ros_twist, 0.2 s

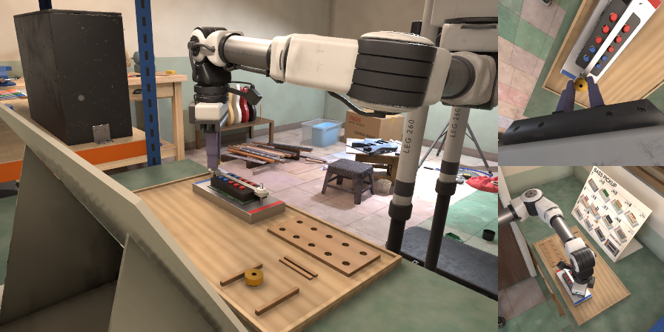R 607 -331 77, -1 1 -100, 72 70 0, 23. Camera 1039 274 316, -62 -71 -32, -76 65 1

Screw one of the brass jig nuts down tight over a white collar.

twist: {linear: {x: 0.000, y: -0.002, z: -0.001}, angular: {x: -0.01, y: 0.01, z: -1.79}}
gripper: {position: 0.000}
